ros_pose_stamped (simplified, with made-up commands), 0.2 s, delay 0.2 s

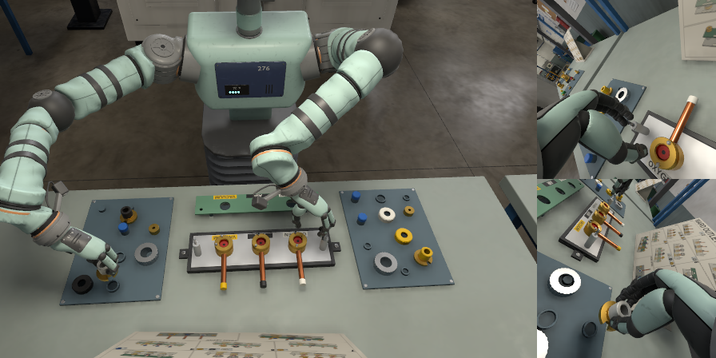R 615 -317 102, 0 0 -100, 41 91 0, 18, tips 12 24 104, 21 54 106, 5 56 105. L 549 107 101, 0 0 -100, -36 -93 0, 38, tips 13 -14 105, 20 -65 105, 6 -65 106. Base. Camera 988 -31 771, -65 7 -75, 7 100 2
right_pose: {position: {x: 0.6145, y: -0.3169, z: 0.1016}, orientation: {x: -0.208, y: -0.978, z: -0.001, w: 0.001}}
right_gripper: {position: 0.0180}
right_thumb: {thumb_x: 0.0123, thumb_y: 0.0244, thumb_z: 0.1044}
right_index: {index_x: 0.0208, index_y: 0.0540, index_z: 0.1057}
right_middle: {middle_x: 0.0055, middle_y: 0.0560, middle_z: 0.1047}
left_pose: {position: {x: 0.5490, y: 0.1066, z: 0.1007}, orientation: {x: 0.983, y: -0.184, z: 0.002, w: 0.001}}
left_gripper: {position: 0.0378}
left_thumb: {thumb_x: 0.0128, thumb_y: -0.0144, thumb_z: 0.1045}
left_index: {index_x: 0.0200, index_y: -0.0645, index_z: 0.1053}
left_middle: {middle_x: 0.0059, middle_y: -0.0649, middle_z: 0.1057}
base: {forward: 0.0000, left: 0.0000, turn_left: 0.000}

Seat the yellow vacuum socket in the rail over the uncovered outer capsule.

right_pose: {position: {x: 0.5988, y: -0.2259, z: 0.1266}, orientation: {x: -0.287, y: -0.958, z: 0.001, w: 0.002}}
right_gripper: {position: 0.0026}
right_thumb: {thumb_x: 0.0163, thumb_y: 0.0434, thumb_z: 0.0984}
right_index: {index_x: 0.0188, index_y: 0.0430, index_z: 0.1027}
right_middle: {middle_x: 0.0046, middle_y: 0.0481, middle_z: 0.1018}
left_pose: {position: {x: 0.5656, y: 0.2043, z: 0.1054}, orientation: {x: 0.986, y: -0.167, z: 0.001, w: 0.001}}
left_gripper: {position: 0.0404}
left_thumb: {thumb_x: 0.0129, thumb_y: -0.0127, thumb_z: 0.1045}
left_index: {index_x: 0.0200, index_y: -0.0655, index_z: 0.1053}
left_middle: {middle_x: 0.0058, middle_y: -0.0659, middle_z: 0.1057}
base: {forward: 0.0000, left: 0.0002, turn_left: 0.000}
